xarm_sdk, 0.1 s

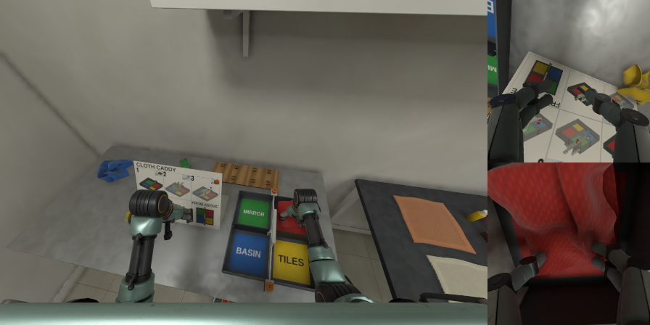R 441 -235 830, 0 -1 -100, -18 -98 0, 64, tips 0 -41 145, 12 39 147, -12 40 147. L 384 249 997, 21 0 -98, -17 98 -3, 44, tips 0 31 145, 12 -30 147, -12 -30 146. Base. Head 0 49. Camera 131 0 1620, 66 0 -75, 0 -100 0
right.set_servo_cartesian([440.7, -235.2, 829.6, 179.7, -0.1, -10.1])
right.set_gripper_position(428)
right.move_thumb(0.0, -41.1, 145.4)
right.move_index(11.5, 39.3, 146.9)
right.move_middle(-11.5, 39.9, 146.8)
left.set_servo_cartesian([383.6, 249.1, 996.6, -178.0, 11.9, -169.7])
left.set_gripper_position(297)
left.move_thumb(0.0, 31.2, 145.4)
left.move_index(11.5, -30.0, 146.5)
left.move_middle(-11.5, -29.8, 146.5)
base.move(0.0, 0.0, 0.0)
head.move(0.0, 48.6)

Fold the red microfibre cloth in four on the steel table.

right.set_servo_cartesian([441.5, -235.0, 820.9, 180.2, 0.0, -9.6])
right.set_gripper_position(432)
right.move_thumb(0.0, -41.3, 145.4)
right.move_index(11.5, 39.6, 146.9)
right.move_middle(-11.5, 40.4, 146.8)
left.set_servo_cartesian([383.5, 249.0, 996.7, -178.0, 11.9, -169.7])
left.move_thumb(0.0, 31.5, 145.3)
left.move_index(11.5, -30.1, 146.5)
left.move_middle(-11.5, -30.0, 146.4)
base.move(0.1, 0.0, 0.0)
